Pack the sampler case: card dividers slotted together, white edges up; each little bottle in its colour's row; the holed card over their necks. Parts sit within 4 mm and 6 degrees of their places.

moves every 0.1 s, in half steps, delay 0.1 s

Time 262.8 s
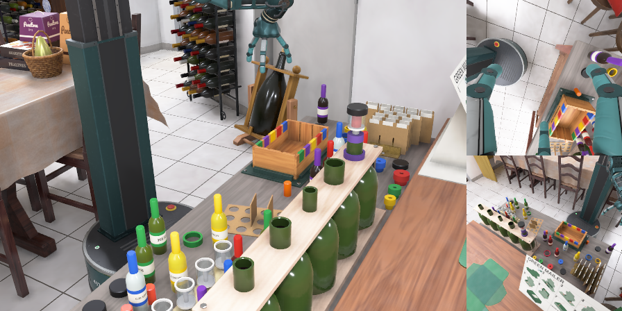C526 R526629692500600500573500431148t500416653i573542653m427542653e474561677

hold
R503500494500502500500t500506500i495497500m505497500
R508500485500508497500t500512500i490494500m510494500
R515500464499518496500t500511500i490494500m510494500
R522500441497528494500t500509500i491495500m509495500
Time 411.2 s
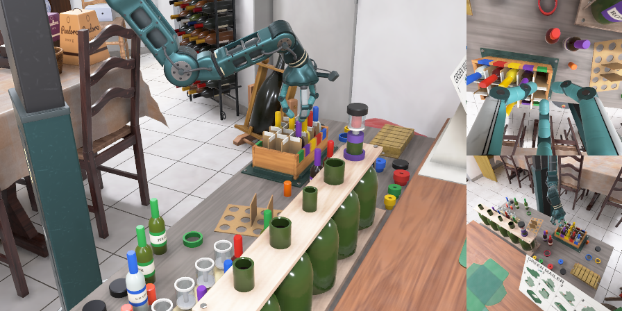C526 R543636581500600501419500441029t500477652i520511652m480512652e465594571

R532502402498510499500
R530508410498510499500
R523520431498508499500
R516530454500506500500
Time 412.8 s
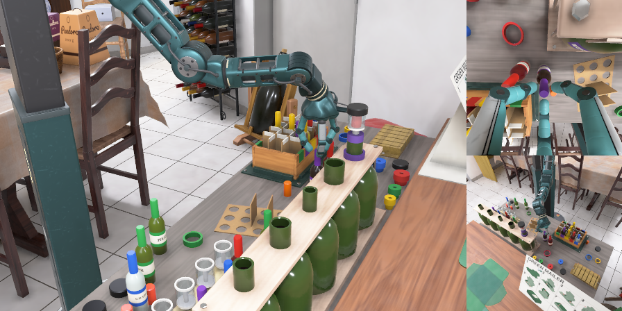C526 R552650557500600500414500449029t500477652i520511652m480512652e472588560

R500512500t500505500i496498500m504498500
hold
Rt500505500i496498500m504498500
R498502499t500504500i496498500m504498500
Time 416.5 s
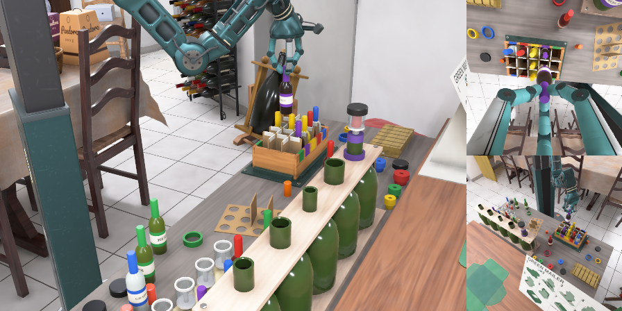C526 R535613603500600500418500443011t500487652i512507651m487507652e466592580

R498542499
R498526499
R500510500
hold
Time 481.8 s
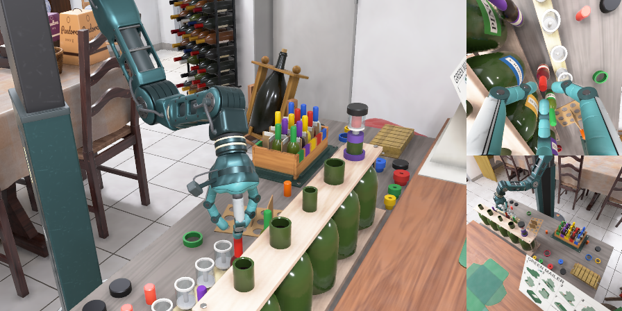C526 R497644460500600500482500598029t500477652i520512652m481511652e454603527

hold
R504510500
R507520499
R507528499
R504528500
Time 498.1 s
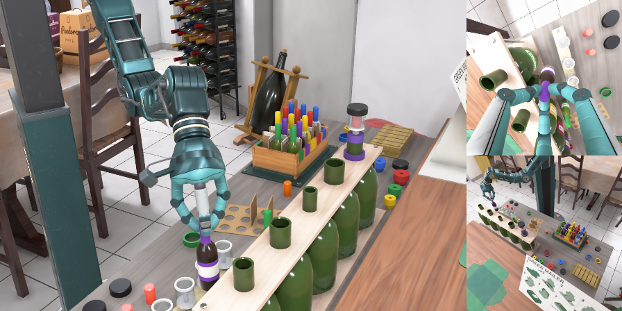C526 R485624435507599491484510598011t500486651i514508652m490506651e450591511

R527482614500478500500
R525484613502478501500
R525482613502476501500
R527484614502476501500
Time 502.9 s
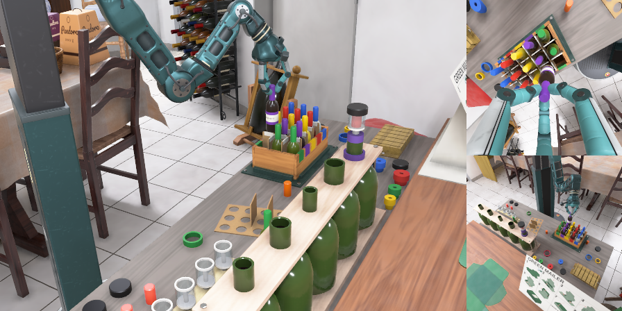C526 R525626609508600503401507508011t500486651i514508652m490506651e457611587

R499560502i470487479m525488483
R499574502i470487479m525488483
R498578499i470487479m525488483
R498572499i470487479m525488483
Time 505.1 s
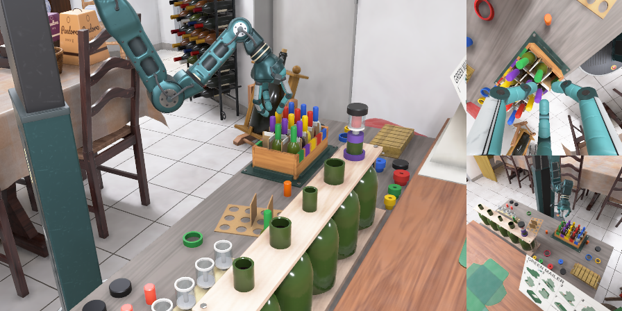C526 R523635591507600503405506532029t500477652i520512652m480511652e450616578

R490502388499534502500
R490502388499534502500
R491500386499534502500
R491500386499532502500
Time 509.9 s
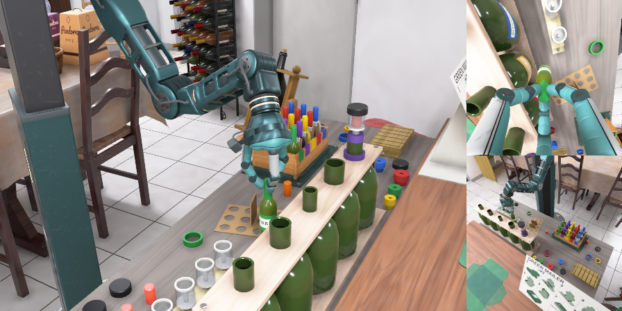C526 R514629483500600500473500596011t500485651i511507652m488507651e463602536

R503452554500482500500
R504462577500480500500
R503470599502476501500
R505468609502474501500
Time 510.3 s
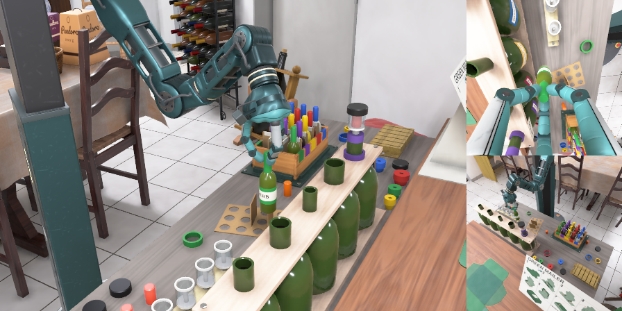C526 R515621495500600500462500592011t500485651i511507652m488507651e464603539

R506468612500474500500
R504468611500474500500
R504468611499472497500
R503468613497470496500
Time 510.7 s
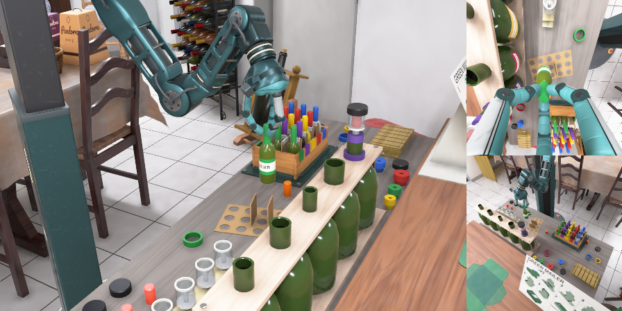C526 R516615517501600499445501583011t500485651i511507652m488507651e465606549

R503468613492470489500
R503468613490470485500
R503468613489470483500
R504466611491470484500
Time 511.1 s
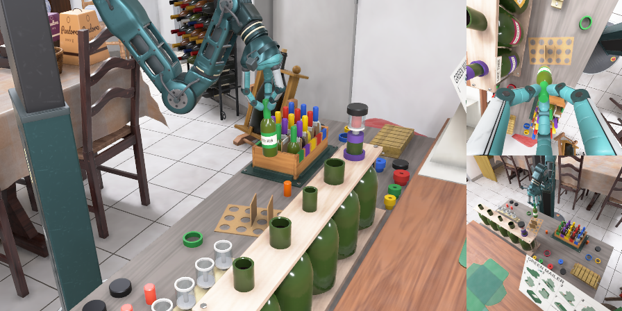C526 R517609540509599494429511569011t500485651i511507652m488507651e464609560

R504468611492470485500
R504468611494470486500
R502468610495472488500
R502466610497472489500
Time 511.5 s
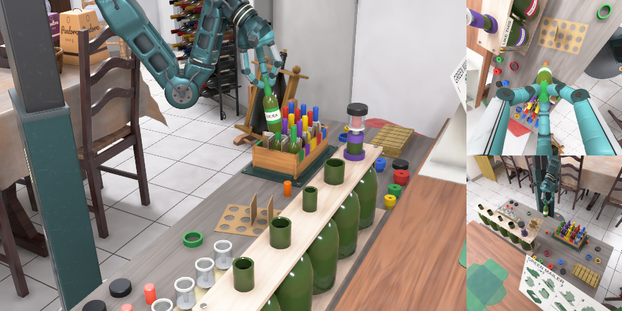C526 R518602563522597491418523552011t500485651i511507652m488507651e463610573

R504466611498472492500
R505468609499472493500
R504470602498474495500
R503474592500476496500
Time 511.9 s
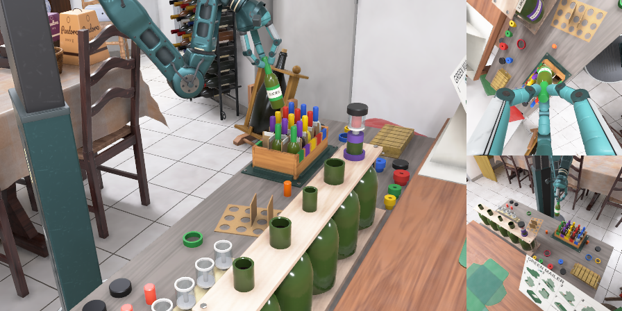C526 R519595588530595494410530532011t500485651i511507652m488507651e464607588

R502486572502482501500i474484481
R501504548502486505500
R503532524503488515500
R502556508504488522500
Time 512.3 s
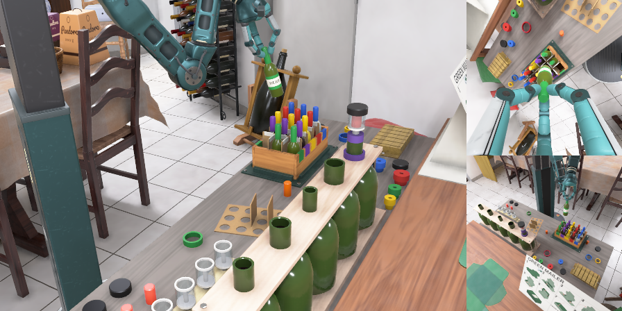C526 R519594599528596497407528523011t500485651i511507652m488507651e465605593

R503562499502490526500
R501558498502490526500
R503552499500490525500
R503552499501490523500
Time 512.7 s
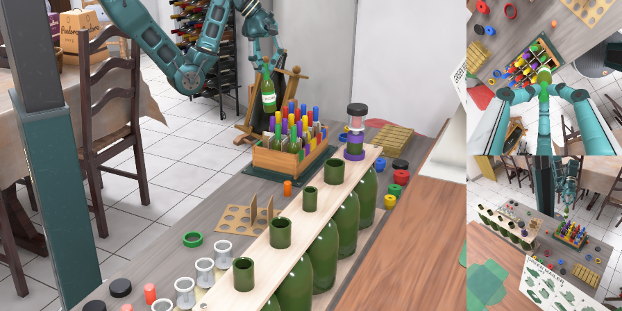C526 R519607600510600500402509516011t500485651i511507652m488507651e464607589

R502554501500490516500
R500556500501488507500
R498544499
R498528499t500521487i474484481m525484481
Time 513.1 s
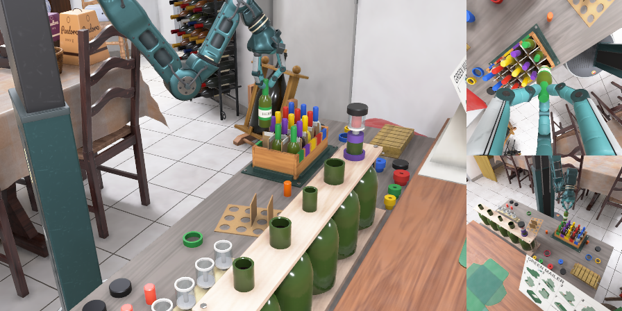C526 R519618600499600500400499508011t500485651i511507652m488507651e462609585

R500512500i474484481m525484481
Ri474484481m525484481
Ri474484481m525484481
Ri474484481m525484481
Ri474484481m525484481
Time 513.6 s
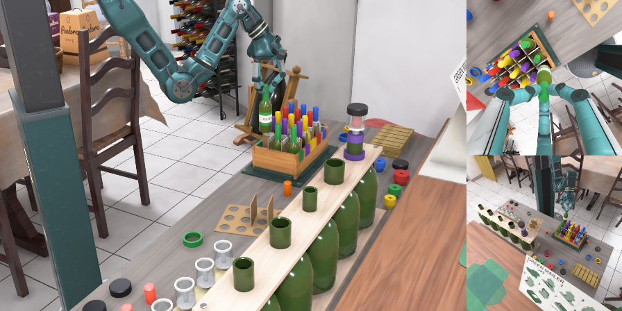C526 R519621600500600501400500508011t500485651i511507652m488507651e459611584

Ri474484481m525484481
R498500499i474484481m525484481
R497506496i474484481m525484481
R497512496i474484481m525484481
R497516496i475484481m525484481
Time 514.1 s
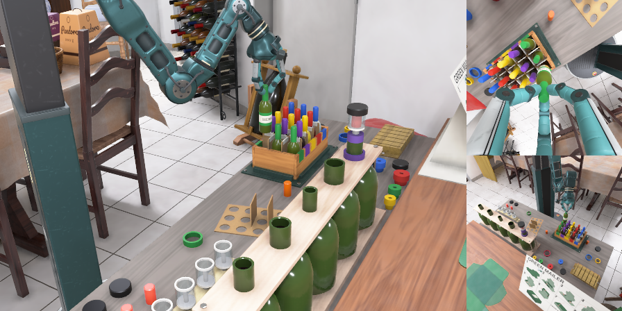C526 R519622600500600501400500508011t500485651i511507652m488507651e458611584

R498520499i475484481m525484481
R500526500i475484481m525484481
R501536503i475484481m525484481
R501550503i475484481m525484481
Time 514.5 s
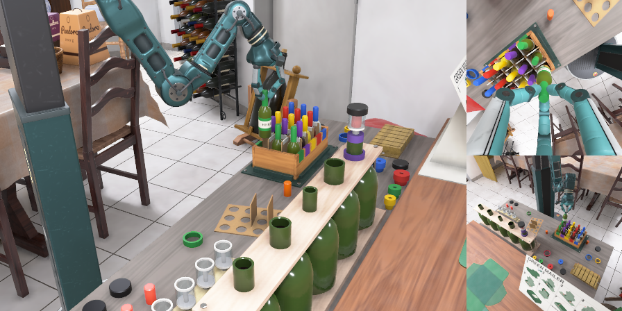C526 R519626599500600501400500508011t500485651i511507652m488507651e456613583

R499564502i475483481m525484481
R498572499i475483481m525484481
R498570499i475483481m525484481
R500560500i475483481m525484481
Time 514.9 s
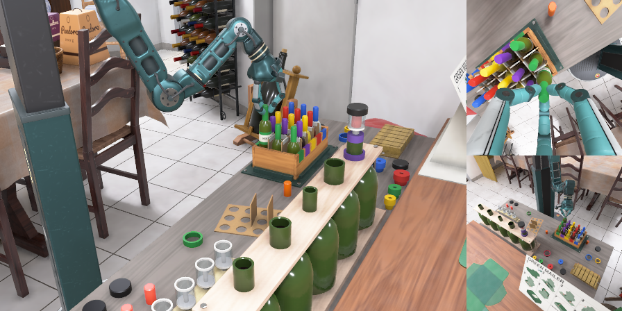C526 R519639599500600501400500508011t500485651i511507652m488507651e449616580

R499544502t500511495i486491492m514491492
R499528502t500501500i499500500m501500500
R500516500t500499500i501500500m499500500
Rt500499499i501501499m499501499
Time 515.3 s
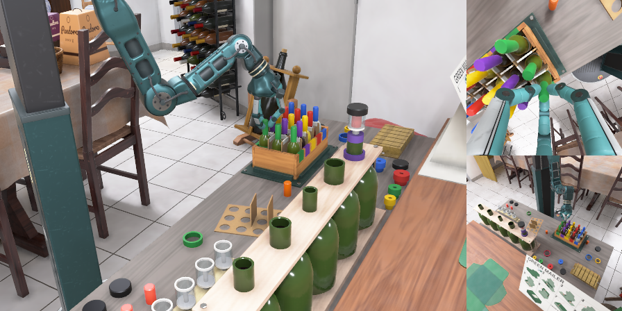C526 R519649600500600501400500508013t500484652i512507652m487507652e445617579

Ri500500499m500500499
hold
hold
R500484500t500499500i501501500m499501500
R500466500
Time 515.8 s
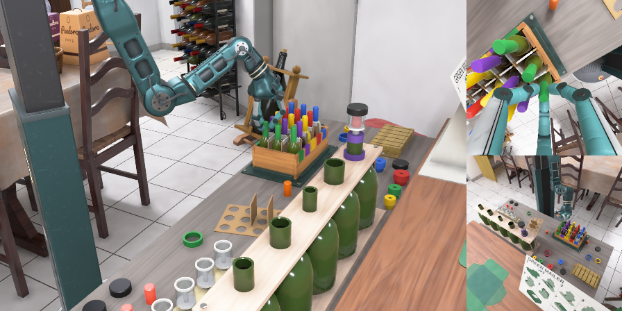C526 R519650600500600501400500508017t500483651i514508652m486508652e445617579

R503448504500502500500t500499500
R506440510499506502500i501501500
R515442526499510502500i502501500m498501500
R525454543500512500500t500499501
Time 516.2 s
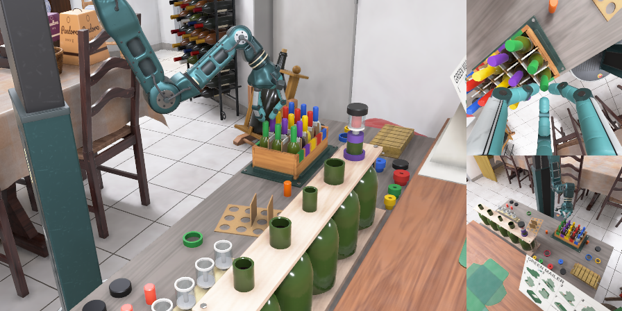C526 R520639601500600501401500511019t500481651i515509652m485509652e451615582

R533472561500512500500i502501501m498501501
R540486569500512500500t500499501
R536508560500512500500i501501500
R526524544500510500500
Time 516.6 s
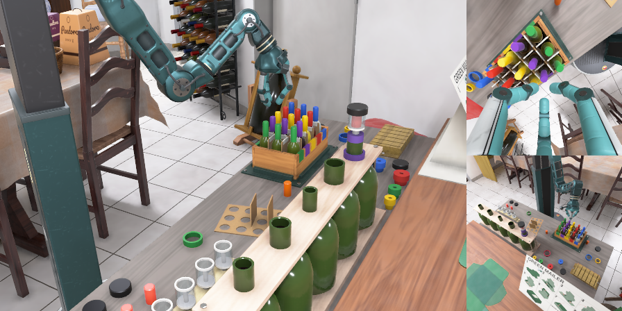C526 R526634611500600501402500518023t500480652i517510653m483510652e458610589

R515534524500508500500
R506530510500506500500
R501520503
hold
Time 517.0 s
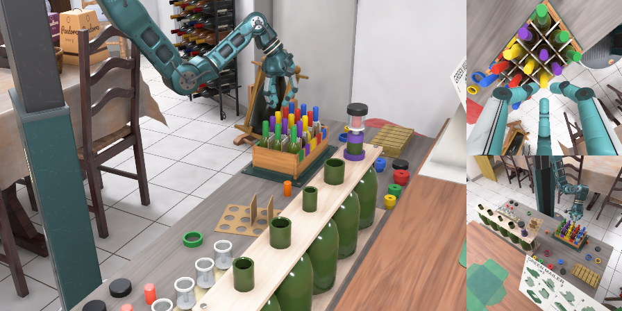C526 R530639618499600500403499525024t500480652i517510652m482510653e461608592

hold
hold
R500510500
R500522500
R498530499
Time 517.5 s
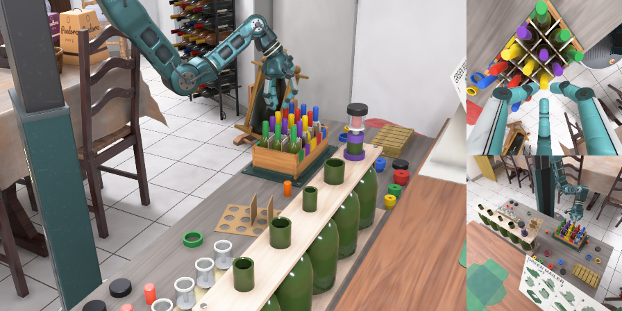C526 R530641618500600500403500525024t500480652i517510652m482510653e460608592

R500530500
R500526500
R500518500t500503500i498499500m503498500
R500510500t500505500i496498500m505497500
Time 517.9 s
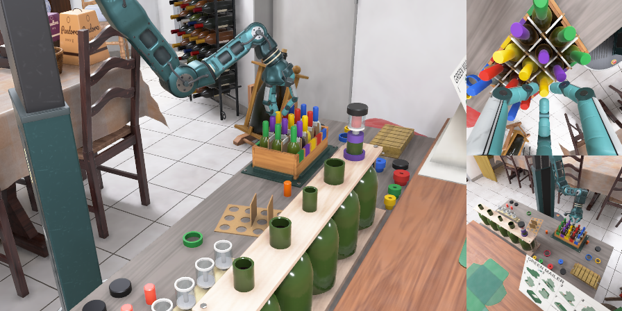C526 R530647618500600500403499525024t500480652i517510652m482510653e459609591

R500504500t500505500
R500502500t500505500i496498500m505497500
Rt500499500i496498500m501500500
R500504500t500502499i499499499m503498498
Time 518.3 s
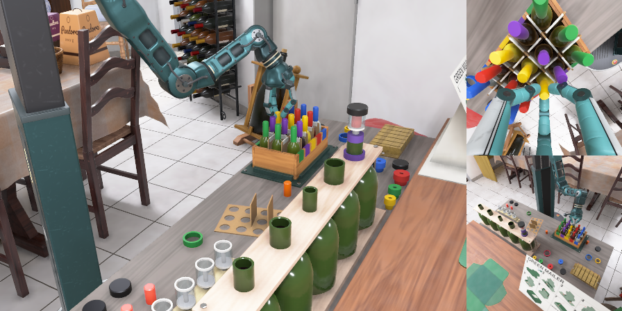C526 R530648618500600500403500525015t500484653i514508652m486508653e458610591

Rt500511494i489494493m513492492
Rt500520490i479488486m523487485
Rt500524486i473484480m529483478
Rt500518491i480488487m522487486
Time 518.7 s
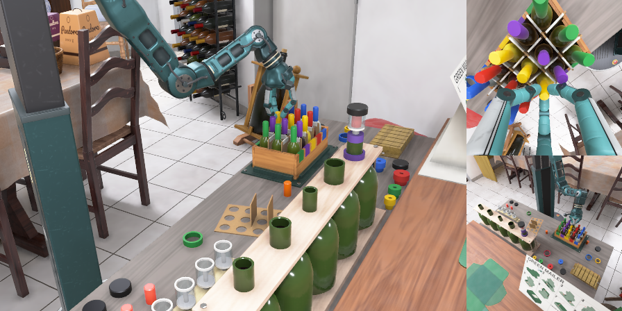C526 R530648618500600500403500525012t500486652i513507651m488507652e458610591

Rt500516491i482489488m520488487
hold
R500498500
R502496501t500513494i486492492m515491491
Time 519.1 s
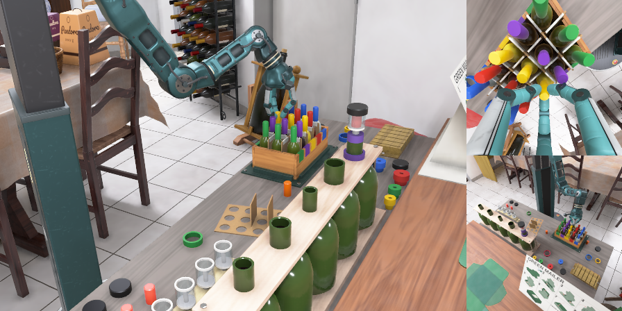C526 R530648618500600500403500525012t500486652i512507651m488507652e458610591

R503498504t500504498i495497497m505497497
R504502505t500499500i501500500m499500500
Rt500499500
R500504500t500498500i501501500m499501500
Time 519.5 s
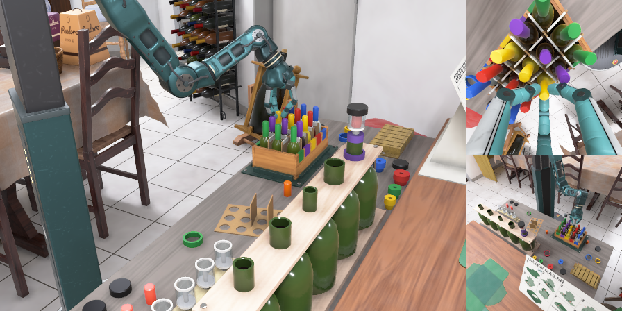C526 R530648619500600500403500525015t500484652i514508652m486508652e459609591

Ri501501500
Rm499501500
R500500500
R500488500t500498500i502501500m498501500
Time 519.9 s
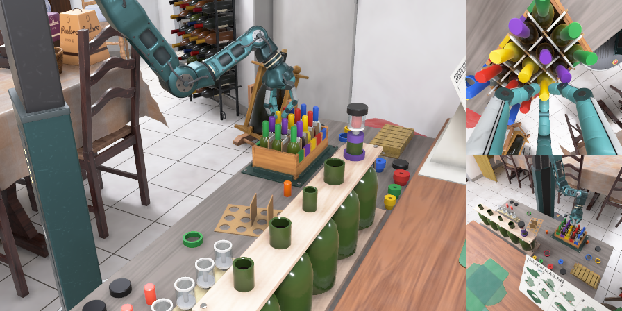C526 R530649618499600500403499525018t500483652i515509652m485509652e459609591

R500472500t500499500m499500500
R502454496t500498500i503502500m498501500
R504442493i501501500m498501500
R508442477t500498500m498501500
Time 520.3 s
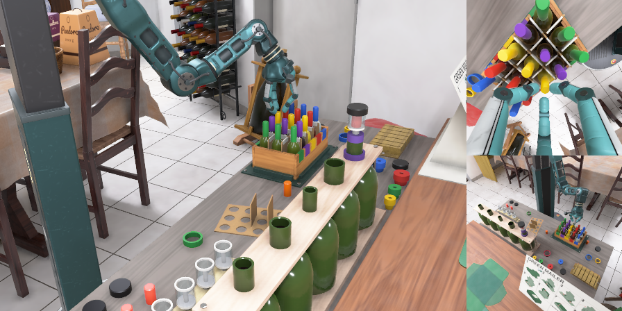C526 R531640618500600500403500525022t500481652i517510652m484510652e461608592

R513452459m498501500
R519470435i501500501
R525484416t500499500
R527494403
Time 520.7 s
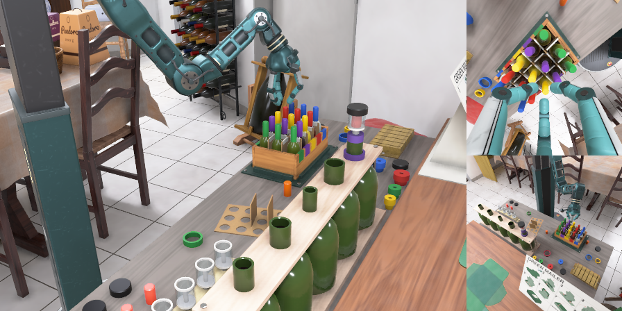C526 R533633608500600500403500525025t500479652i518510652m482510652e463607590

R527500408
R522512425
R515528447
R507534470
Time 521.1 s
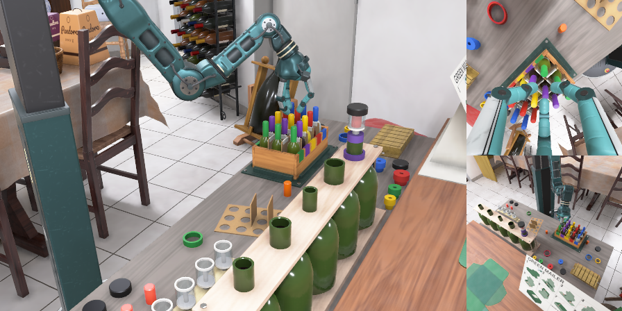C526 R538635591499600500403499525026t500479652i518511653m482511652e465608581

R503532486
R502522496
hold
hold
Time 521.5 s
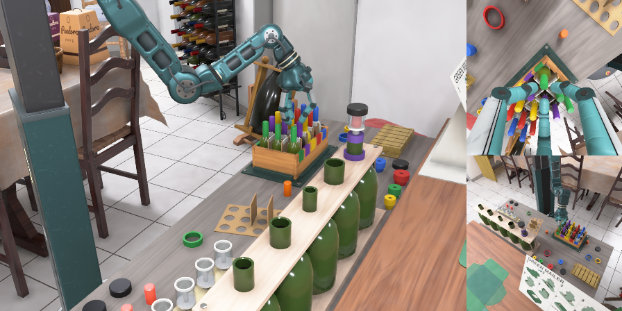C526 R539640588499600500403499525026t500479652i518511653m482511652e464609579

hold
R499512502
R499524502
R497534501
R500532500
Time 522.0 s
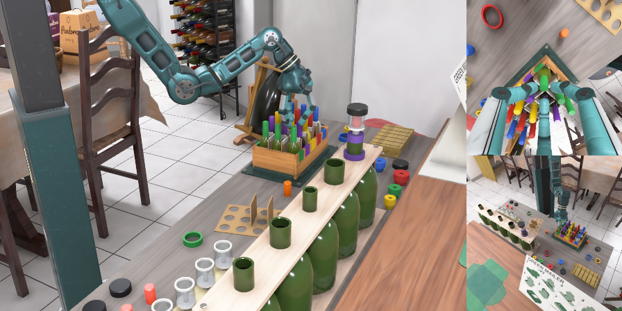C526 R539643588499600500403499525026t500479652i518511653m482511652e463610579

R500528500
R500520500t500503500i497498500m502499500
Rt500505500i495497500m504498500
R500504500t500505500m504498500
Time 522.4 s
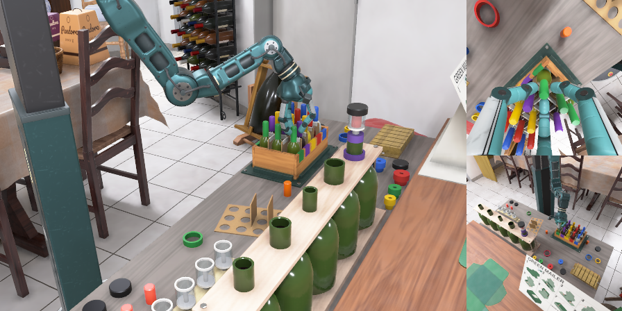C526 R539648588499600500403499525025t500479652i518510653m482510652e461611578

R500502500t500505500i495497500m504497500
R500504500t500505500i495497500m505497500
Rt500499500i499499500
R500504500t500505498i493496496m506497497
